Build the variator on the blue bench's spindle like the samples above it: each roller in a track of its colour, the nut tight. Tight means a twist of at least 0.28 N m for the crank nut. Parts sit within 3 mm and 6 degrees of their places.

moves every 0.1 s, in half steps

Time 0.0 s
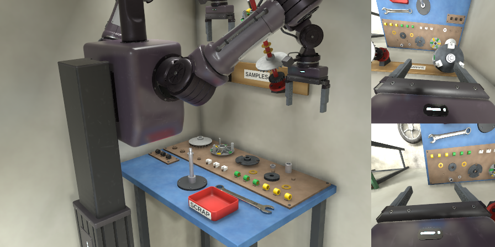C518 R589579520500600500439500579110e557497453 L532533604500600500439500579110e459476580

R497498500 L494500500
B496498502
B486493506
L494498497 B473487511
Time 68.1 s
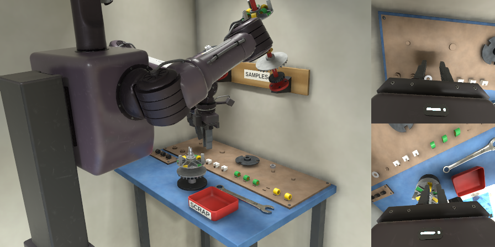C518 R516619547500600500536499407024e539521482 L514638617517598513561500421034e438538582

R587550518500466500500
R586552522500470500500
R576548521500474500500
R565544515501478499500
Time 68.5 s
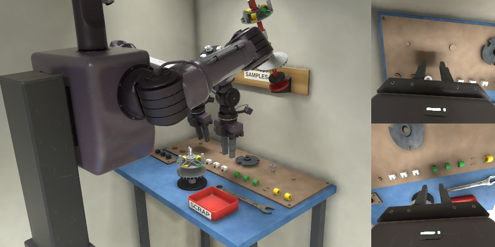C518 R534631552500600499555499417030e539526484 L514638617517598513561500421034e438538582

R549548511503482500500
R535554508503486500500
R523544503501492499500e493544515
R508520500e497532508
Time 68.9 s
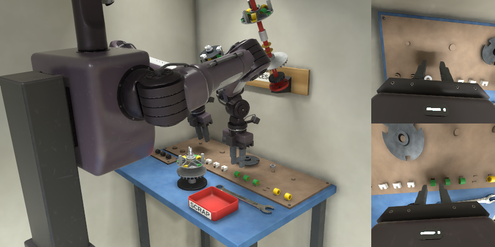C518 R541641554500600500563500422030e539534487 L514638617517598513561500421034e438538582

Re497514506
R499498496500500500500
hold
hold
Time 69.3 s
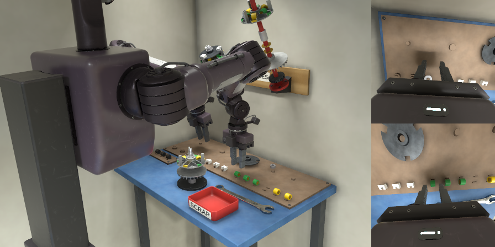C518 R541641554500600499563500422030e539535487 L514638617517598513561500421034e438538582

R500512497
R500524497
R500528497
R500524497
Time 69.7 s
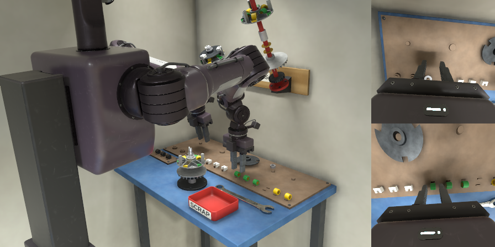C518 R542646554500600499563500422030e538538488 L514638617517598513561500421034e438538582

R499516496
R499510496
R500504497
hold
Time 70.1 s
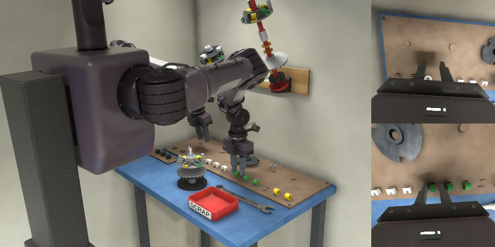C518 R541648554500600499563500422030e538540488 L514638617517598513561500421034e438538582

hold
R499498496500500500470
hold
R500500497
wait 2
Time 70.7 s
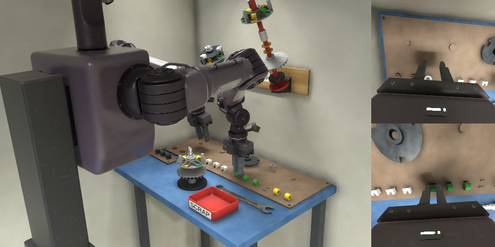C518 R541648554500600499563499422014e538540488 L514638617517598513561500421034e438538582

hold
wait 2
R499486496
R496470496500496500500
R483444497500480500500
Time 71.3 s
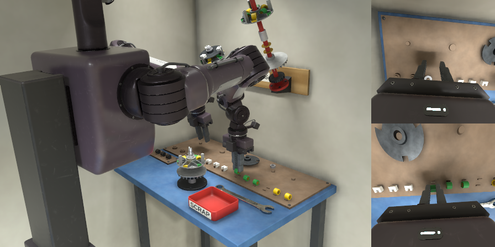C518 R541644554500600499565499424014e538538488 L514638617517598513561500421034e438538582

R465424498500458500500
R445422498500436500500
R427432496500424500500
R414440498500440500500
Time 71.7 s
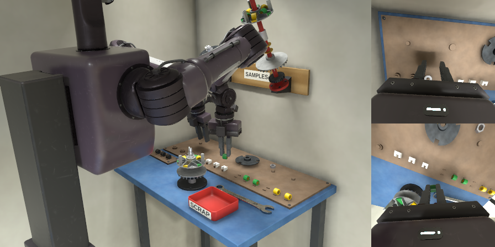C518 R528628554501600500593499462014e536525487 L514638617517598513561500421034e438538582

R407442499499464501500
R404444499499490501500
R408452500500510500500
R425480498500516500500
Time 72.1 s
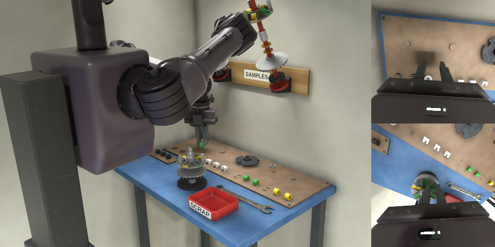C518 R507617555501600500594499467014e530517489 L514638617517598513561500421034e438538582

R446510497501514501500
R473524498
R492524497
R497522497
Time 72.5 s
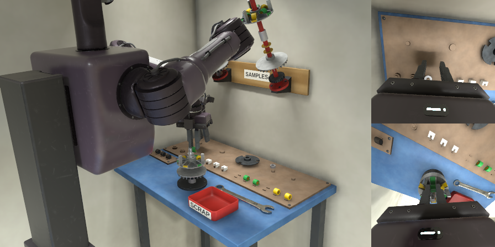C518 R502622555500600500593500463014e529521492 L514638617517598513561500421034e438538582

R496520499
R496520499
R497520497
R500518497
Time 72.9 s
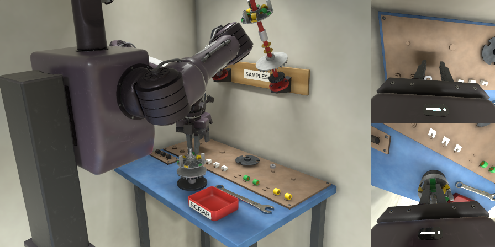C518 R501627555500600500593500462014e529524493 L514638617517598513561500421034e438538582

R500512497
R499508496
hold
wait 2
R500498497500500500510
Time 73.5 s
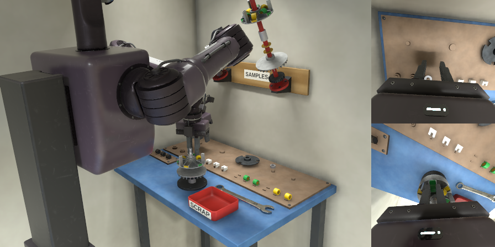C518 R501628555500600500593500463014e528525493 L514638617517598513561500421034e438538582

R500498497500500500504
hold
hold
hold
hold
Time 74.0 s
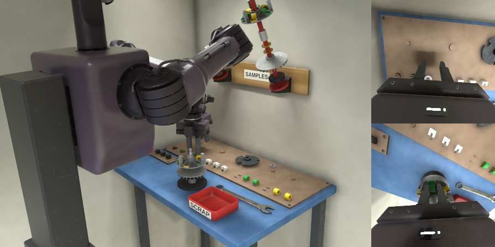C518 R502628555500600500593500463018e528525493 L514638617517598513561500421034e438538582

hold
hold
R501494496
R501484496
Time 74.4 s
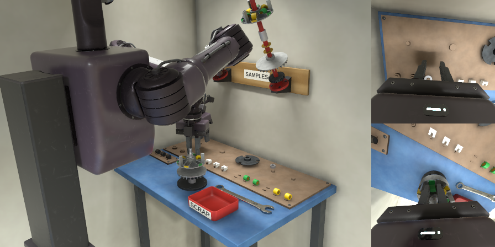C518 R502628555500600500593500463018e528525493 L514638617517598513561500421034e438538582

R501456496
R500424494
R517418486500504500512
R546438469500512500500
